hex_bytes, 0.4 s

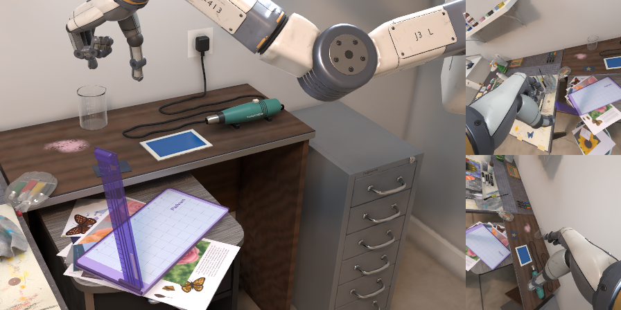R 21 289 1243, 0 100 0, -97 0 26, 96, tips 15 -12 123, 21 106 124, 4 106 125, -13 107 122, -28 104 102. L -158 343 849, 8 99 14, 89 -1 -46, 42, tips 15 -8 125, 15 -86 125, 6 -44 74, -10 -40 66, -22 -39 59. Camera 827, 2 50 87, 100 -4 0

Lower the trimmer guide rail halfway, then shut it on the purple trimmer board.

8008008008008008000008008008008008008008008008008008008008008008007D06F38207E983D86889A800800800800800800800800800800800800800800800
